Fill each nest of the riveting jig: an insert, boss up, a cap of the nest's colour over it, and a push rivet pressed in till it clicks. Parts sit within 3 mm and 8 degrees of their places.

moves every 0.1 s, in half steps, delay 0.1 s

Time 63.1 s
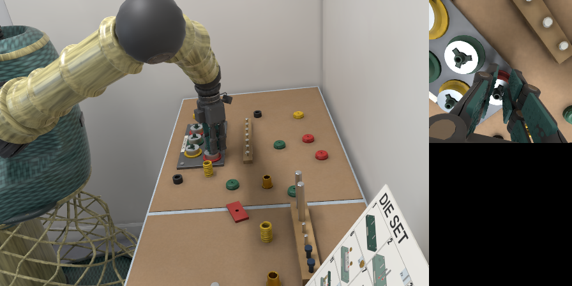C529 R479655524500600500546500411018e466538421

R497484504
R491478531
R485478563500504500511e514482556
R480484586499508498500e521484579
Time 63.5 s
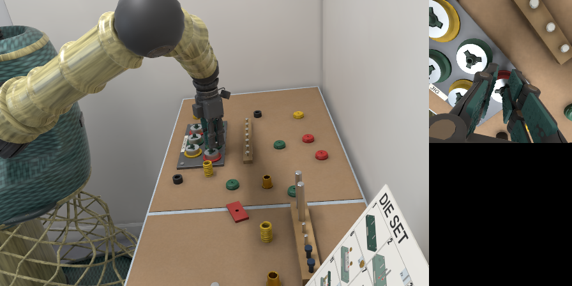C529 R478652528500600500546500411018e466536423

R478492596500508500521e524486593
R477496598500510500500e522490598
R476496601500510500509e518492600
R476498601502510499500e514494600
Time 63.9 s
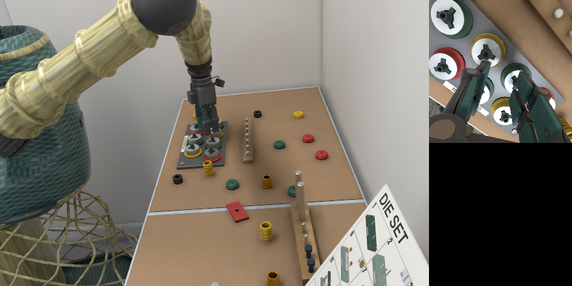C529 R473650549500600499539499408043e471533443

R477502598502510499505e510498598
R475504599503510501500e506502598
R477504598502512499500e503504597
R477506598500510500500e501508597
